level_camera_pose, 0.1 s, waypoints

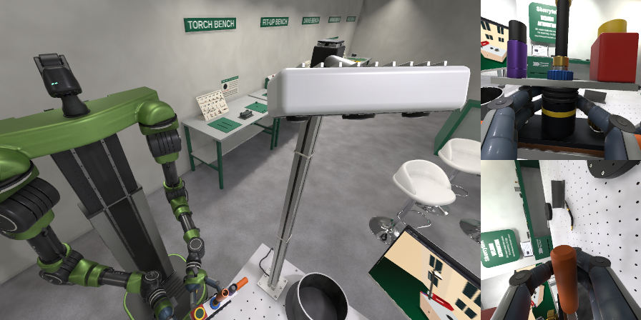R -187 890 174, 62 39 -68, -26 92 28, 0, tips 0 2 139, 12 2 143, -12 1 143. L -88 843 268, 67 0 -74, -74 0 -67, 39, tips 0 26 143, 12 -32 147, -12 -28 147. Base. Camera 1866, 1 59 81, 100 -1 0
R453723294562539432474592528000t500500500i500500500m500500500 L478711317567500426426500433039t500500500i500500500m500500500 B500500500

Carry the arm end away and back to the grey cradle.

R453722294t500517488i500485492m500484491 L478710317567501426426500433024t500470487i500528492m500528489 B509502500
